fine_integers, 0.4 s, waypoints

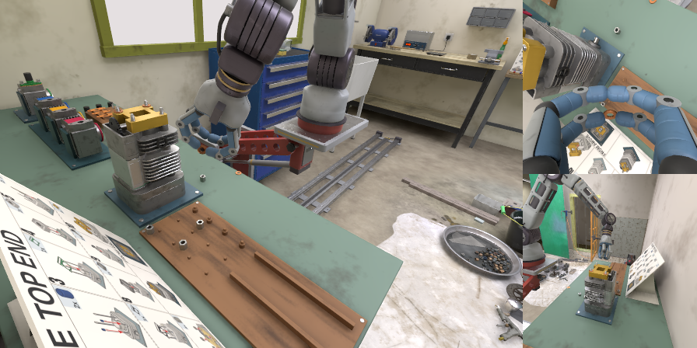R 316 -535 198, -46 -5 -88, 73 54 -42, 0, tips 19 -9 130, 18 4 130, -18 14 131, -18 -14 131. Camera 717 -839 445, -53 66 -53, 75 66 7
31644,-53461,19759,-12907,-23923,3835,0,1880,-852,13016,1842,450,12976,-1842,1421,13095,-1842,-1423,13070

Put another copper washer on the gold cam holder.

22317,-52973,23816,-22965,-21403,2964,47,1879,-663,12934,1842,149,12894,-1842,1033,12927,-1842,-1051,12945
